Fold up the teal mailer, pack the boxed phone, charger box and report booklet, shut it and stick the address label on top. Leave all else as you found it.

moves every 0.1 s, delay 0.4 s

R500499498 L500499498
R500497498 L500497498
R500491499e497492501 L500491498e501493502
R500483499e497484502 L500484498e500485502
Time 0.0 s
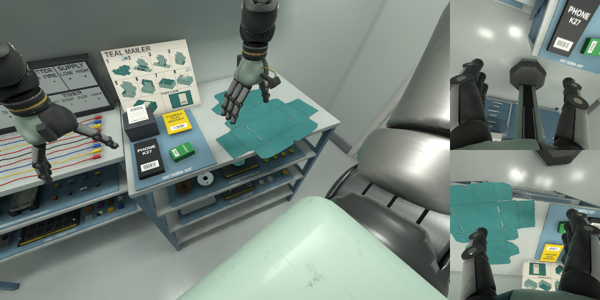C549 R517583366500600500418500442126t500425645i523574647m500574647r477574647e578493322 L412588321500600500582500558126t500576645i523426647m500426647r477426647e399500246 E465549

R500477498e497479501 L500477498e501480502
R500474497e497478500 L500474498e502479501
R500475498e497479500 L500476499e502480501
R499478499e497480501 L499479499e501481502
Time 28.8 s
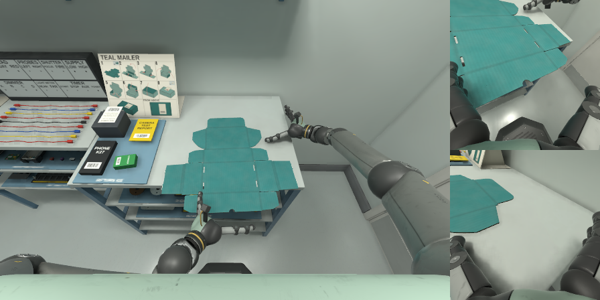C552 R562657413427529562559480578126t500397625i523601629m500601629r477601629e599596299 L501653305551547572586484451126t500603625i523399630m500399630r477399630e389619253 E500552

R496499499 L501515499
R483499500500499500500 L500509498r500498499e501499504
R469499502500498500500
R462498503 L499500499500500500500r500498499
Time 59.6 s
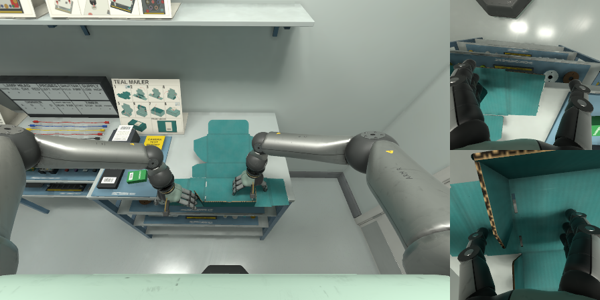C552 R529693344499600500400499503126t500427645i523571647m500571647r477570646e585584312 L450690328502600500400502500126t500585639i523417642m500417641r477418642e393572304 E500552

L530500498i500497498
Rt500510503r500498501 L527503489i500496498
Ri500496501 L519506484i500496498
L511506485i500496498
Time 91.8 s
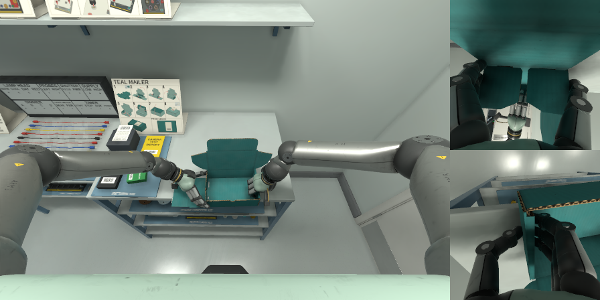C552 R536688339485598512401486497003t500490642i523510644m500511645r477511644e605579304 L480690342572570495505501600126t500583641i523431646m500422644r477414639e395584301 E500552

R498507498500500497500t500505499i500499500m500496499r500495499
R498507498500500497500t500505499m500497499r500496499
R499506498499500497500
Ri500500499m500498499r500497499
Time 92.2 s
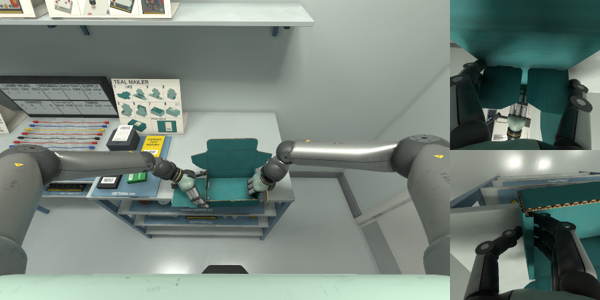C552 R536688339487598512401488497004t500489642i523511645m500511645r477511645e604579305 L480690342572570495505501600126t500583641i523431646m500422644r477414639e395584301 E500552

R499504498500500499500
Rt500505499i500501500e495499503
R499503498
Rt500506499i500499501
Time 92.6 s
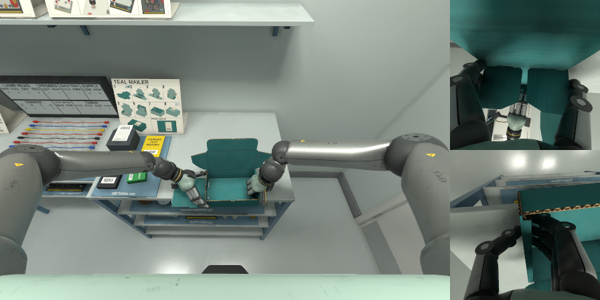C552 R536689339492599512400492497005t500488643i523511645m500511645r477511645e601580306 L480690342572570495505501600126t500583641i523431646m500422644r477414639e395584301 E500552

Rt500506498i500498500
Rm500497500
hold
Rt500510496i500497499m500496499r500495498 Lm500502501
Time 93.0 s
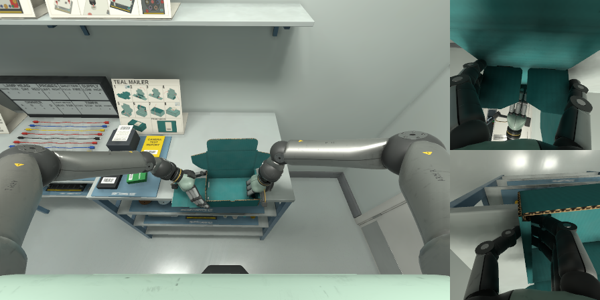C552 R536690339493599513400493497005t500488643i523512645m500511645r477511645e600579307 L480690342572570495505501600126t500583641i523431646m500422644r477414639e395584301 E500552

Rt500520490i500491496m500490496r500490496 Lt500499500i500501500m500501500
Rt500527484i500487494m500486494r500485494 L501499499t500501500i500499500m500499500r500499500
Rm500486494 Lt500501499r500499499
Rt500527484i500487495m500485494r500484494 Lt500502499i500498500m500499499r500498499
Lm500499499r500498498
Lt500504497i500496500m500497497r500496497
Lt500506495i500490497m500492494r500493495
Lt500509494i500482492m500490493r500490494
Lt500506496i500478488r500493496
Li500485490r500497498
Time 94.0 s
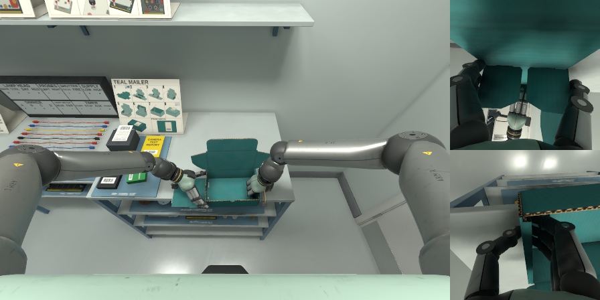C552 R536690339493599513400493497003t500489643i523510645m500510645r477510645e600579307 L481690342572570496505501600126t500585640i523429646m500420643r477412638e394584301 E500552

Li500495495r500501500
Li500501499r500502501
Lr500503501
L500498499r500503502
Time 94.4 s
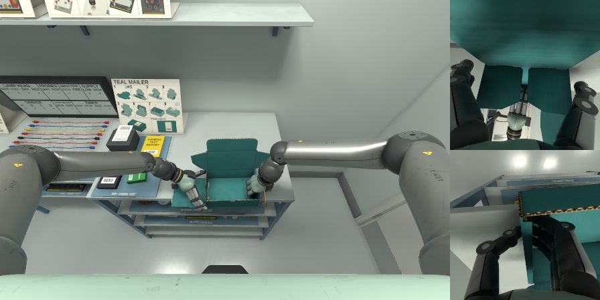C552 R535690339493599513400493497003t500489642i523510645m500510645r477510645e600579307 L481690342572570496505501600126t500592635i523411638m500411637r477403632e394584301 E500552

Lr500503502
Rt500521489i500490496m500489496r500489496 L498497500r500503502
Rt500507497i500497499m500496499r500496499 L488490499499499500500r500503502
R499501498t500499500i500501500m500501500r500501500 L478482498498497501500t500497502i500501501m500502501r500501500
R499500498 L476479496495492504500t500493505i500504504m500505504r500503502
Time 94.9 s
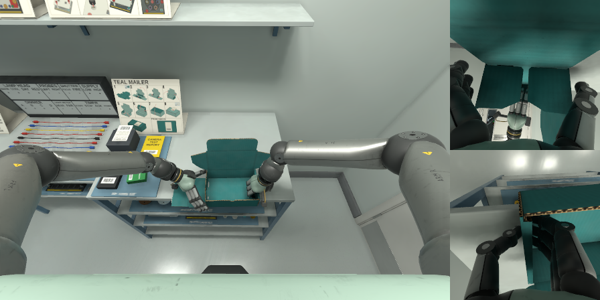C552 R535690339493599513400493497003t500489643i523510645m500510645r477510645e600579307 L481690342572570496505500600126t500592634i523410636m500410636r477407634e394584301 E500552

Ri500501500m500501500r500501500 L478481493491486506500t500490507i500508506m500508506r500506504
R500499499t500500499i500501500m500501500r500501500 L482482492487481508500t500488508i500511508m500511508r500509507
R500499499t500498500i500503500m500503500r500503500 L484484491485479510500t500487507i500512507m500512507r500511507
R499499500499500499500t500492500i500508500m500509500r500509500 L485484490485478510500t500487505i500512506m500513506r500512507
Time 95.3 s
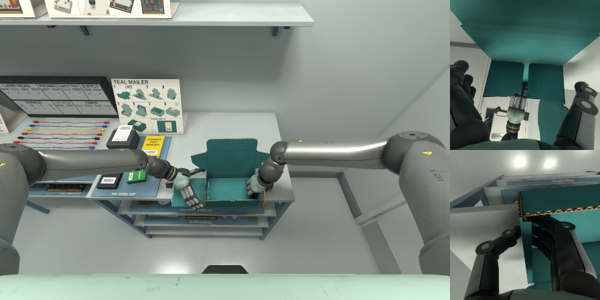C552 R535690339493599513400493497006t500487643i523511645m500511646r477511645e600579307 L474685342571571497501503600126t500591635i523410636m500410636r477409636e390580299 E500552

R498499502t500485502i500512501m500512501r500512501 L485484491486478510500t500489503i500512503m500513503r500512505
R496499503499500498500t500483502i500514501m500514501r500514501 L484486491487479509500i500512502m500511502r500511504
R497499502498500497500t500484502i500514501m500514501r500514501 L485488491488480507500t500498501i500510501m500510501r500509502
R496499502498500498500t500486501i500513501m500513501r500513501 L487494491491482504500i500509500m500509500r500509501e493493494
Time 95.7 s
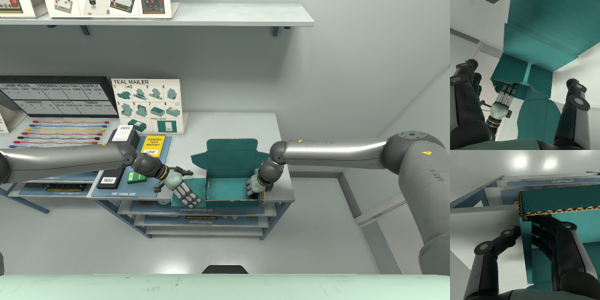C552 R535690338493599512400493497009t500486643i523513645m500513646r477513645e600579307 L466677338561579502471521593126t500579643i523421644m500422644r477418642e381573293 E500552

R497499503498500498500t500487500i500513500m500513500r500513500 L488498492494484501500t500499500i500510500m500510500r500510500
R497500502498500498500t500487500i500513500m500513500r500513500 L489501492495486500500t500494500i500511500m500511500r500511500
R497499502499500498500t500487500i500512500m500512500r500512500 L489502491496486499500t500491500i500511500m500511500r500511500
R497499502499500498500t500491500i500509500m500509500r500509500 L489502492497485499500t500489500i500512500m500511500r500511500
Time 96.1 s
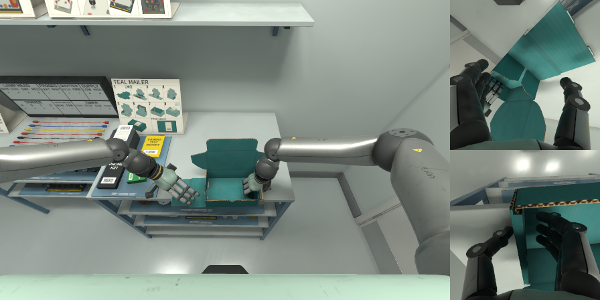C552 R534689340496599509400496497041t500470645i523528646m500528647r477528646e596579309 L459672335551586504441532574118t500571645i523435647m500435647r477431647e376569289 E500552

R497499502498500498500 L489502492497485499500t500490500i500512500m500511500r500511500
R497500502498500498500 L489502492497486499500t500490499i500512500m500511500r500512500
R497500502499500498500 L490502492497486499500t500490499i500510500m500510500r500512500
R497500502499500498500 L490502491497485499500t500490499i500505500m500505500r500511500
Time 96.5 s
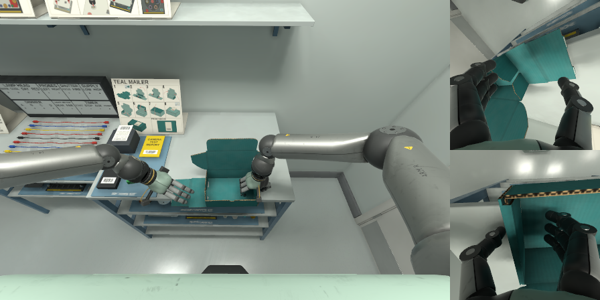C552 R532689341499600507400499497069t500456645i523543647m500543647r477543647e592579311 L453673332550586509426537556100t500566646i523447647m500448647r477444647e371568283 E500552

R498500502498500498500 L490502492497485499500t500490500i500504500m500504500r500505500
R497499502498500498500 L488503491497486499500t500489500r500504500
R497499502498500497500 L484506491497486499500t500488500
R497499502 L476513489497487497500t500497500i500503500m500503500r500503500
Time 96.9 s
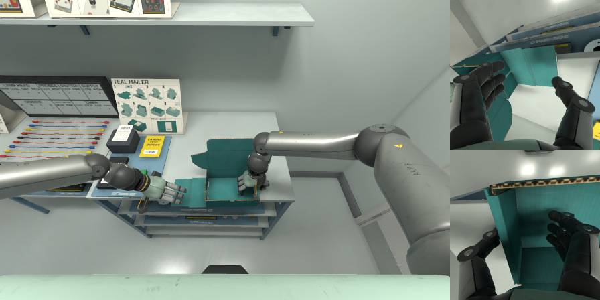C552 R531689342502600504400502498075t500453645i523546647m500546647r477546647e587579313 L449674329549586516416541537077t500554645i523460647m500460647r477457647e367569276 E500552

R498500502499500498500 L467520489498489494500t500486499i500509499m500509499r500509499
R499505501 L466527489498491490500t500499500i500501500m500500499r500501500
R500509499 L470532492498492487500t500499500m500499500
R501511499 L483537497499495482500t500501500i500496500m500496500
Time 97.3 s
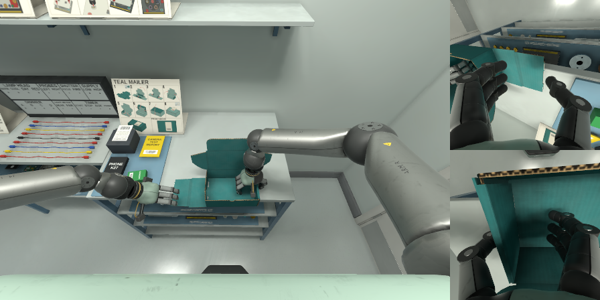C552 R529689344506600501400506497075t500453645i523546647m500546647r477546647e582580314 L442677326546586522411544515063t500543645i523463647m500462647r477462647e364569269 E500552

R502511499 L496537501500498479500i500497500e515533514
Rm500501500 L502529502500499482500e517532515
R503510499 L503519502501499488500
Ri500502501m500502501 L502509501501500495500
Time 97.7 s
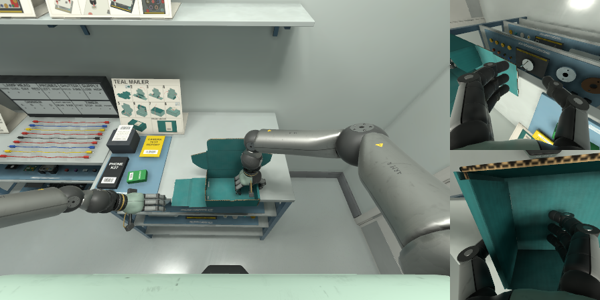C552 R529692345507600500400507497075t500453645i523545646m500545647r477546647e579581315 L428690323557578525419559502057t500539645i523465647m500465646r477465647e362572262 E500552

R503509499m500503501r500503501 L501502500500500499500
Ri500503501
hold
Ri500504501m500504501r500504501 L501501500500500500500
